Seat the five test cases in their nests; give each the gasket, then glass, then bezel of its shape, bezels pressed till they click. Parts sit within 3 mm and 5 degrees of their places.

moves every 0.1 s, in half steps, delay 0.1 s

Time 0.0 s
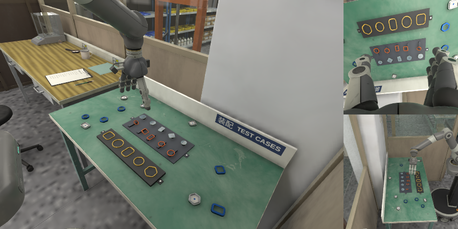C536 R467603426500600500441500581152t500408676i530590678m500590678r470590678e417489353

hold
Ri500503499r500503499
Ri500513494r500513494
Ri500520490r500520490
Ri500528482r500528482
Ri500522485r500522485
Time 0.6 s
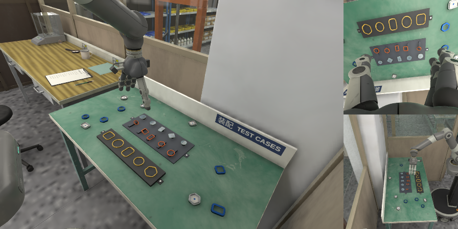C536 R467603426500600500441500581152t500408676i530605671m500590678r470605671e417489353

Ri500515489r500515489
Ri500507494r500507494
hold
Rt500501500i500501499m500499500r500501499
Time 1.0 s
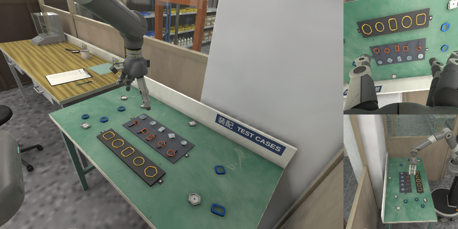C536 R467603426500600500441500581152t500407676i530623659m500590678r470623659e417489353

R500498500t500509500m500491500
R500496500t500512500m500488500
Rt500511500m500489500
Rt500509499m500490499
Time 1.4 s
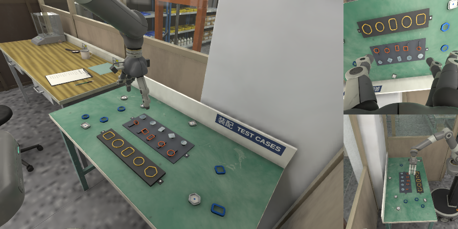C536 R467602426500600500441500581137t500418676i530623659m500578679r470623659e416489353

Rt500508499m500489499
Rt500507500m500489500
Rt500507500m500488500
Rt500507500m500488500
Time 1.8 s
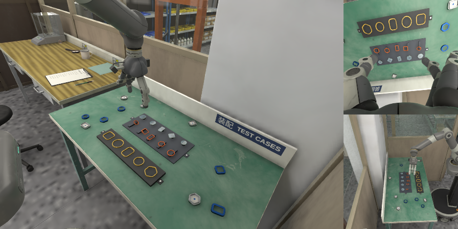C536 R467602426500600500441500581119t500426676i530623659m500567678r470623659e416489353

Rt500508500m500488500 B501500503
Rt500508500m500488500 B505500512
Rt500508500m500488499 B511500525
R498500502t500509499m500488494 B517501539
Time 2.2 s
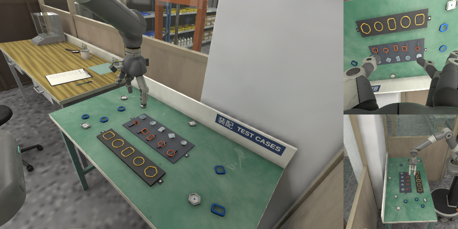C536 R465602429500600500439500579096t500434676i530623659m500553678r470623659e416489354

Rt500509499m500488488 B522501550
R496500503t500510500m500494493 B526501558
Rt500510500m500496492 B529502564
Rt500510499m500498496 B531502571
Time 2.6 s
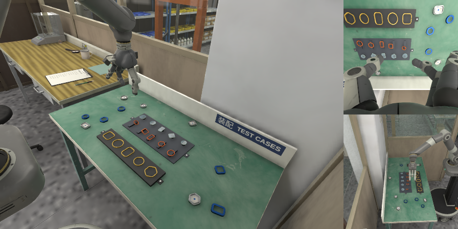C536 R447602452500600500425500566072t500445676i530623659m500539668r470623659e414489370

Rt500512493 B532502572
Rt500512488 B533502572
R500500500t500508495m500496499 B532502570
Rt500506503i500499501m500489496r500499501 B529502565
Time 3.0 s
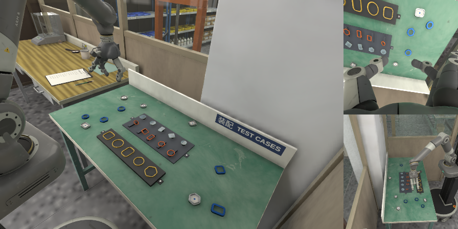C536 R426602472500600500414500550057t500458668i530623659m500537665r470623659e410489383

Rt500499500i500502498m500501500r500502498 B525502558
Rt500502496m500501500 B521501548
R502498498t500504495i500499500m500497499r500499500 B517501537
R504500499t500500494i500502498m500503501r500502498 B512501526
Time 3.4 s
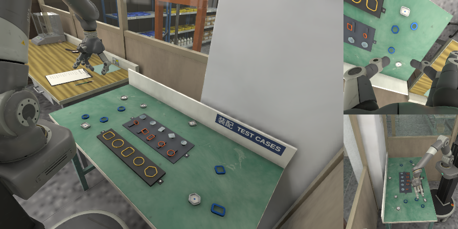C536 R404603486500600500406500535051t500461667i530622659m500535664r470622659e402489397

Ri500505496r500505496 B506501514
R504498497i500505496r500505496
Ri500504496r500504496
hold
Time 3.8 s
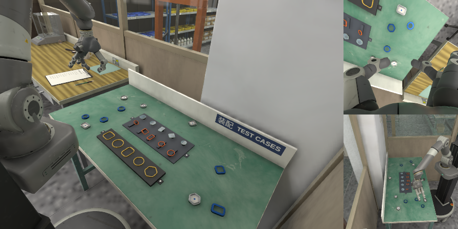C536 R399602488500600500405500532052t500461662i530624658m500537665r470624658e400489400

hold
hold
R500500500
hold
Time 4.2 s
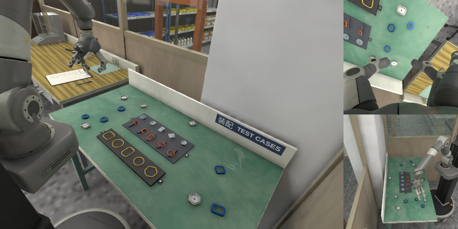C536 R399602488500600500405500532053t500460662i530624657m500537665r470624657e400489400

hold
R499508494500494500500t500505496m500496495 B500500500
R496516487500488500500t500506496
R494528479500480500500t500505496m500496496
R493538471500474500500t500502498m500497499
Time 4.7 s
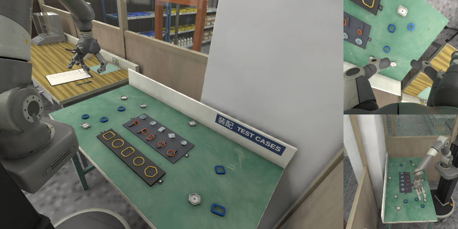C536 R399604487500600500404500527047t500464660i530625657m500534661r470625657e401489400

R490546467500468500500m500496500
R487548464500466500500m500497500
R489550461500466500500t500501500
R489552463500466500500t500503500
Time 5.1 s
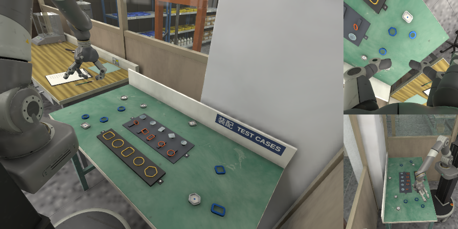C536 R397614480500600500400500504041t500466658i530625657m500530660r470625657e401489399

R489552463500466500500
R487552462500464500500
R489554461500464500500
R489554463500466502500
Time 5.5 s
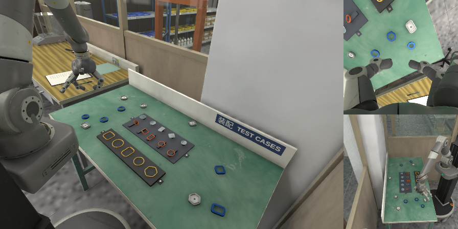C536 R394626471500600500403500476038t500468658i530625657m500530660r470625657e403489400

R489556463500466502500
R489556463500466500500
R489558463500466500500
R487560464500466500500
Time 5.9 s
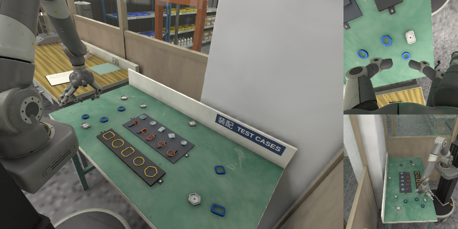C536 R392639463500600500413500451038t500468658i530625657m500530660r470625657e404492403

R489562461500466500500
R489562461500466500500
R490560467500468500500
R491554473500474500500
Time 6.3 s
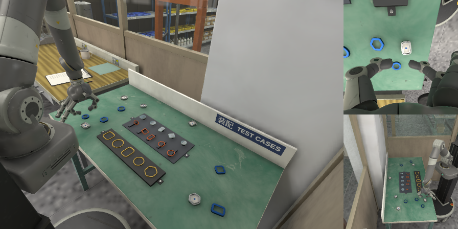C536 R389653455500600500429500429038t500468658i530625657m500530660r470625657e404497410

R494542479500482502500
R496526489502490502500
R499512494502496500500
R500504498500498500500
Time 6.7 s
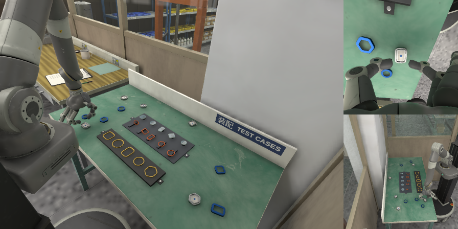C536 R388662450500600500441500420038t500468658i530625657m500529660r470625657e402502415

hold
hold
hold
hold
